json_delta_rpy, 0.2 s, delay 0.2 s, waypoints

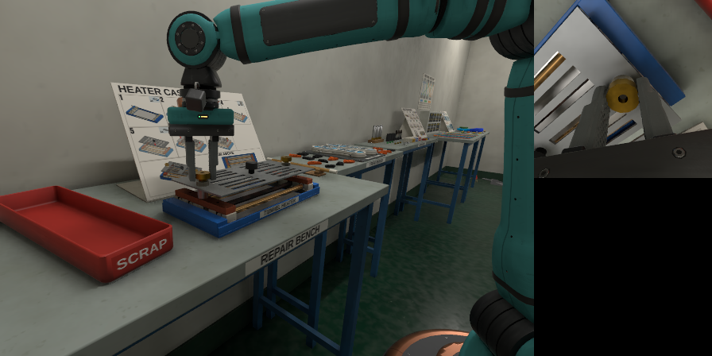R 363 586 94, 0 0 -100, 2 100 0, 27. Camera -136 673 217, 89 -39 -25, -40 -92 3

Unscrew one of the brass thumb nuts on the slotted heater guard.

{"arm": {"position": {"x": 0.4, "y": 0.3, "z": -0.1}, "rotation": {"roll": 0.0, "pitch": 0.1, "yaw": 58.4}, "grip": 0.00}}
